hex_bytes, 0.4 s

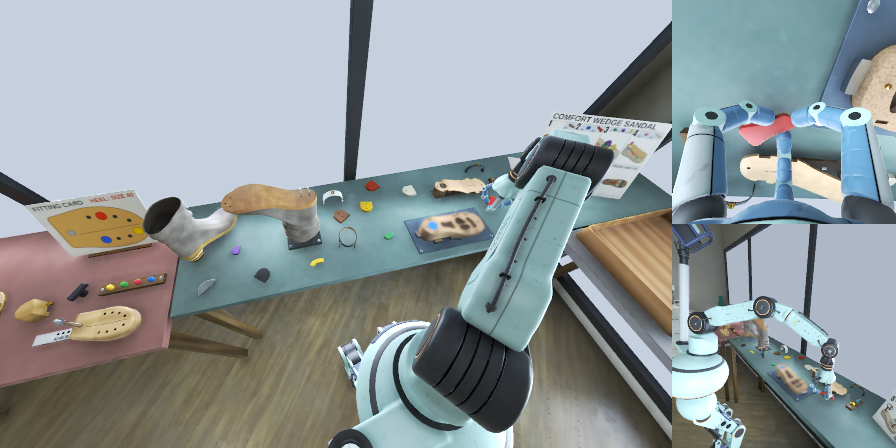R 600 692 537, -4 100 -1, -99 -3 13, 22, tips 0 -20 133, 15 9 132, -17 10 133. Base. Camera 717, 0 84 55, 100 0 0

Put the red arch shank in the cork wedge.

A2CB5E6E36578D7B07F33800800800800800800800800800800800800
